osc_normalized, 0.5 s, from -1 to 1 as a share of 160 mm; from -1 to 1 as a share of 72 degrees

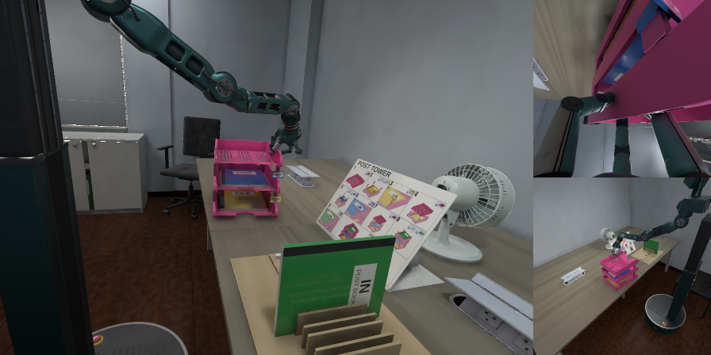R 627 247 1000, -25 62 -75, -94 5 35, 6, tips 0 -21 151, 6 3 151, -6 3 151. Base. Camera 215 -824 1211, 33 90 -27, 94 -32 7

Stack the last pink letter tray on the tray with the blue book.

[-0.001, 0.001, -0.003, -0.002, -0.004, 0.000, 0.64, 0.000, 0.014, 0.006, 0.047, 0.022, 0.019, -0.053, 0.033, 0.025, 0.000, 0.000, 0.000]
